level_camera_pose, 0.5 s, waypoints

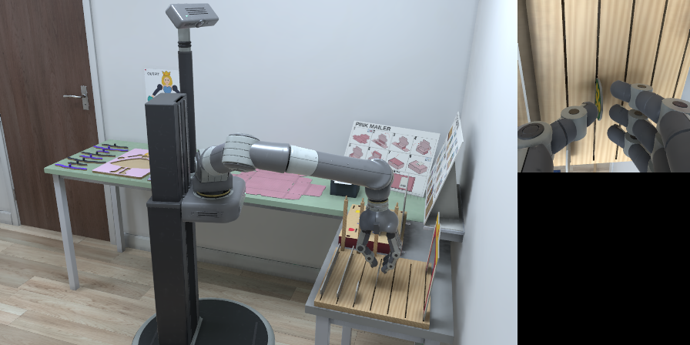R 373 764 1292, 11 99 -4, 94 -12 -33, 13, tips 0 -19 176, 30 16 179, 0 17 178, -30 16 178. Base. Camera 858, 0 35 94, 100 0 0
R593691573511599496594488467013t500500500i500500500m500500500r500500500 B500500500

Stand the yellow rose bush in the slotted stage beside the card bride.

R593699573511599496594488467000t500509500i500491500m500491500r500490500
